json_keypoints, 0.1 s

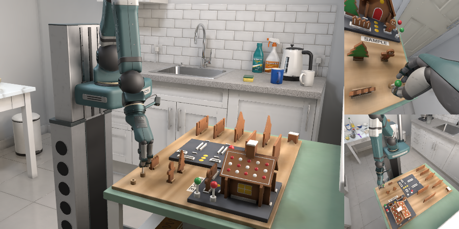R 377 -280 67, -10 10 -99, 72 -68 -14, 22, tips 15 28 124, 21 65 126, 4 66 125. Base. Camera 886 -1111 489, -43 86 -28, 89 45 2
{"arm": {"points": [388.9, -291.4, 185.7, 361.5, -265.4, 69.9, 391.7, -294.1, 63.9], "thumb": [15.1, 28.4, 124.3], "index": [21.3, 65.1, 125.6], "middle": [3.8, 65.8, 124.9]}, "base": [0.0, 0.0, 0.000]}

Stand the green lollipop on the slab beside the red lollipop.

{"arm": {"points": [388.8, -291.3, 185.9, 364.3, -267.9, 69.5, 388.9, -291.2, 64.7], "thumb": [15.1, 32.4, 124.3], "index": [21.3, 59.1, 125.6], "middle": [3.8, 61.8, 124.9]}}
